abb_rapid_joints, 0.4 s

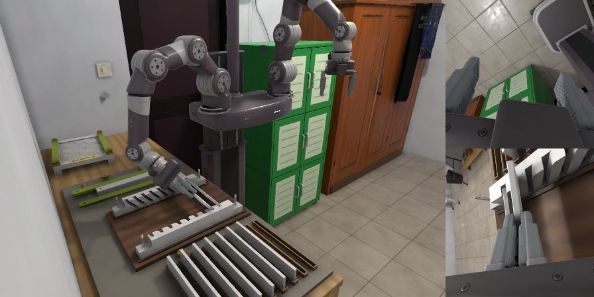R joints 81 41 49 80 -125 -59 -117, 255 -421 104, 64 49 -59, 0 -77 -64, 7. L joints 5 4 -7 133 0 49 -50, 326 209 354, 0 0 -100, -71 -70 0, 94. Torso joints 848. Base. Camera 948 -782 592, -75 53 -39, 58 81 -2
T_ROB_R: MoveAbsJ [81.4,41.2,48.6,80.2,-124.6,-59.0,-117.1], vmax, fine, tool0;
T_ROB_R: g_MoveTo 7.1;
T_ROB_L: MoveAbsJ [4.8,4.4,-6.6,133.4,0.2,48.8,-50.2], vmax, fine, tool0;
T_ROB_L: g_MoveTo 94.0;
Set_torso [848.2];
Set_base [0.0,0.0,0.0];

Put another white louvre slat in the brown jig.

T_ROB_R: MoveAbsJ [81.0,42.7,50.6,79.8,-122.6,-57.1,-120.3], vmax, fine, tool0;
T_ROB_R: g_MoveTo 0.1;
